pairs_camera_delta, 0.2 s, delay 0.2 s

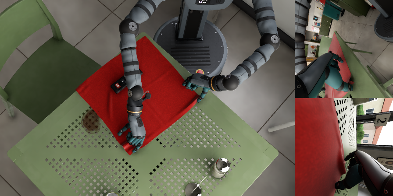R -81 180 1823, -56 66 50, 64 73 -23, 54, tips 14 -1 125, 14 94 125, 7 44 74, -10 40 66, -21 39 60. L 192 -28 1902, -40 58 71, 64 73 -24, 55, tips 14 1 125, 14 -94 125, 6 -43 74, -10 -40 66, -21 -39 59. Camera 2541, 2 -33 -94

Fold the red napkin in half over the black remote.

R: position x=-5 y=-4 z=+3 rotation rx=+0.3 ry=+0.0 rz=+0.1 grip=-44 thumb thumb_x=+3 thumb_y=+35 thumb_z=-4 index index_x=+4 index_y=-35 index_z=-4 middle middle_x=+0 middle_y=+0 middle_z=-3 ring ring_x=+0 ring_y=+0 ring_z=-3 little little_x=+0 little_y=+0 little_z=-3 | L: position x=-3 y=-3 z=+3 rotation rx=+0.1 ry=+0.1 rz=-0.1 grip=-24 thumb thumb_x=+1 thumb_y=-22 thumb_z=-1 index index_x=+1 index_y=+22 index_z=+0 middle middle_x=+0 middle_y=+0 middle_z=-1 ring ring_x=+0 ring_y=+0 ring_z=-2 little little_x=+0 little_y=-1 little_z=-1
